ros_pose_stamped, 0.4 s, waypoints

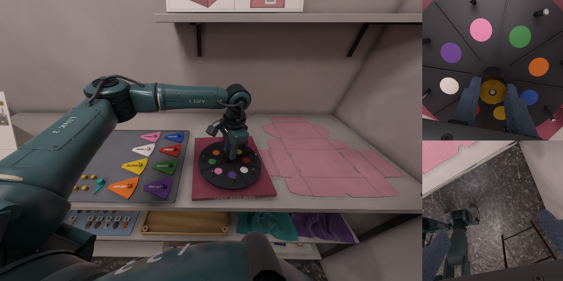R 352 -398 1052, 0 0 -100, 0 -100 0, 110. L 482 55 934, 0 0 -100, 79 61 0, 29. Base. Head 16 40. Camera 111 23 1300, 74 21 -64, 27 -96 0
right_pose: {position: {x: 0.3524, y: -0.3979, z: 1.0518}, orientation: {x: 1.000, y: 0.000, z: 0.000, w: 0.000}}
right_gripper: {position: 0.1100}
left_pose: {position: {x: 0.4825, y: 0.0553, z: 0.9345}, orientation: {x: -0.441, y: -0.898, z: 0.000, w: 0.002}}
left_gripper: {position: 0.0288}
base: {forward: 0.0000, left: 0.0000, turn_left: 0.000}
head: {pan: 0.275, tilt: 0.698}

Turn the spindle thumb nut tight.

right_pose: {position: {x: 0.3526, y: -0.3980, z: 1.0516}, orientation: {x: 1.000, y: 0.000, z: 0.000, w: 0.000}}
left_pose: {position: {x: 0.4834, y: 0.0555, z: 0.9345}, orientation: {x: -0.796, y: -0.606, z: -0.001, w: 0.001}}
left_gripper: {position: 0.0000}
base: {forward: -0.0001, left: 0.0001, turn_left: 0.000}
